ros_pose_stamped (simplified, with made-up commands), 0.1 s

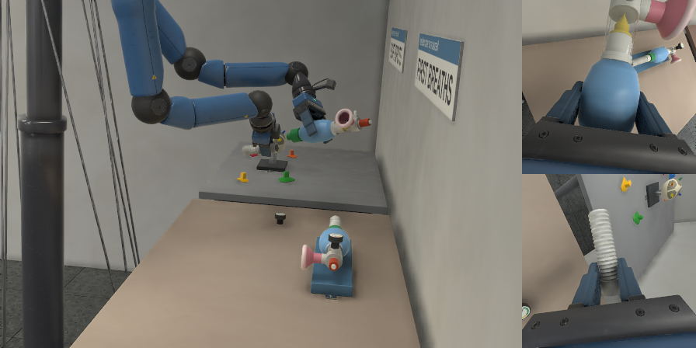R 525 39 196, 35 66 -67, 35 57 75, 28. L 647 -66 256, 14 -69 -71, -79 -51 35, 74. Base. Camera -130 -2020 589, 29 93 -21, 96 -28 6
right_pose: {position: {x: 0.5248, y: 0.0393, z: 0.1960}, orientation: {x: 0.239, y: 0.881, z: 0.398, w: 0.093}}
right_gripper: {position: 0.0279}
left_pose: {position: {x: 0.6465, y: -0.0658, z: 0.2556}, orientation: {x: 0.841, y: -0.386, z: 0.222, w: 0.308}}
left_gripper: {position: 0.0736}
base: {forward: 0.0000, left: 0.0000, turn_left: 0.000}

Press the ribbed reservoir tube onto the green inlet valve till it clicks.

right_pose: {position: {x: 0.5342, y: 0.0349, z: 0.2110}, orientation: {x: 0.212, y: 0.873, z: 0.425, w: 0.112}}
right_gripper: {position: 0.0137}
left_pose: {position: {x: 0.6522, y: -0.0750, z: 0.2421}, orientation: {x: 0.863, y: -0.330, z: 0.196, w: 0.327}}
left_gripper: {position: 0.0590}
